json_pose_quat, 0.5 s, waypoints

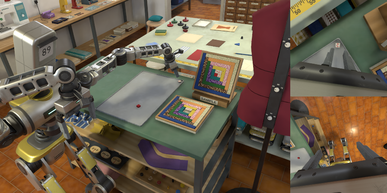R 394 -86 369, 0 0 -100, 0 -100 0, 110. L 260 812 80, 17 30 -94, 72 -68 -9, 29. Base. Camera 1002 -487 927, -51 65 -56, 82 57 -8
{"right": {"position": [0.394, -0.086, 0.369], "rotation": [0.000, 1.000, 0.000, 0.000], "gripper": 0.110}, "left": {"position": [0.260, 0.812, 0.080], "rotation": [0.110, -0.907, -0.383, -0.138], "gripper": 0.029}, "base": [0.000, 0.000, 0.000]}

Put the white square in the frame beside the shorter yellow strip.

{"right": {"rotation": [0.000, 1.000, 0.000, -0.001]}, "left": {"position": [0.264, 0.822, 0.060], "rotation": [0.115, -0.889, -0.423, -0.134], "gripper": 0.027}}
